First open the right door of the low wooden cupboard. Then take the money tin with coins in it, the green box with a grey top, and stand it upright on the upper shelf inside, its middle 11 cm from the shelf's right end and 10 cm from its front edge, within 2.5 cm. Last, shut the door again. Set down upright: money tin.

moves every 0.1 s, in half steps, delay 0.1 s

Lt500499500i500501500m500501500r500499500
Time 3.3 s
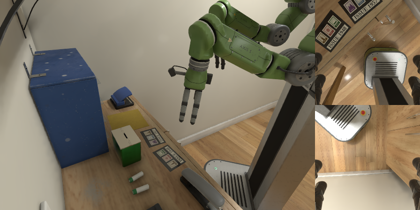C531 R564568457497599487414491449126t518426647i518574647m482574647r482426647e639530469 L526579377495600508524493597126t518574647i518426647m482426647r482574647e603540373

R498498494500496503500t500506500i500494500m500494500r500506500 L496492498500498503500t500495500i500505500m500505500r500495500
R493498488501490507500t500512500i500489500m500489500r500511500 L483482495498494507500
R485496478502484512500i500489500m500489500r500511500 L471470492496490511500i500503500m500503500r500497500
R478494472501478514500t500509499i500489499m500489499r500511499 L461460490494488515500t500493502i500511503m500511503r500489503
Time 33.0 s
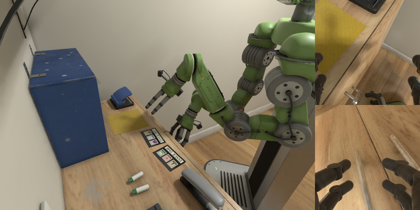C531 R525648409455584469522477405055t518464646i518534647m482536647r482464647e612633460 L499601423450582527548500588126t518573647i518427647m482427647r482573647e579605384

R552478504t500496500m500505500
R541484503m500501500r500499500
R524490501t500501501i500500499m500499500
Rt500501500r500501500
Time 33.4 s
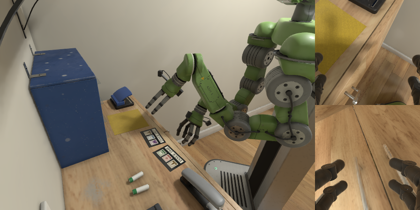C531 R533645409455584469522477405064t518460646i518540647m482541647r482460647e617633462 L499601423450582527548500588126t518573647i518427647m482427647r482573647e579605384

Rt500501500
Rt500501500i500499500m500499500
Rm500499500r500501500
hold
Rt500501500m500498500r500501500
R502500503r500501500
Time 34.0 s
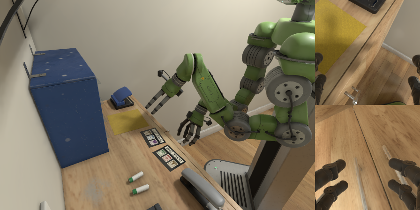C531 R533645409456584469522477405061t518461647i518538647m482539647r482461647e617633462 L499601423450582527548500588126t518573647i518427647m482427647r482573647e579605384

hold
hold
hold
hold
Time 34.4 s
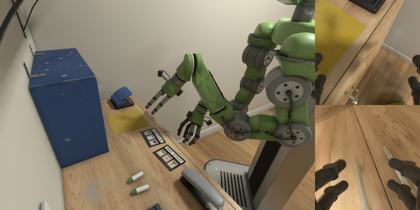C531 R533645410456584469522477405060t518462647i518538647m482538647r482461647e617633462 L499601423450582527548500588126t518573647i518427647m482427647r482573647e579605384

hold
hold
hold
hold
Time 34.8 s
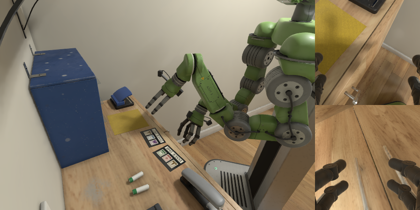C531 R533645410456584469522477405060t518462647i518538647m482538647r482461647e617633462 L499601423450582527548500588126t518573647i518427647m482427647r482573647e579605384

hold
hold
hold
hold
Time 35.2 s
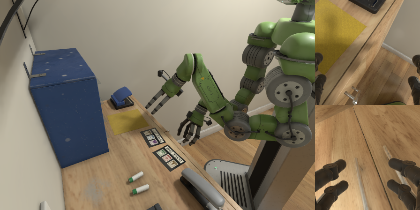C531 R533645410456584469522477405060t518462647i518538647m482538647r482461647e617633462 L499601423450582527548500588126t518573647i518427647m482427647r482573647e579605384

done
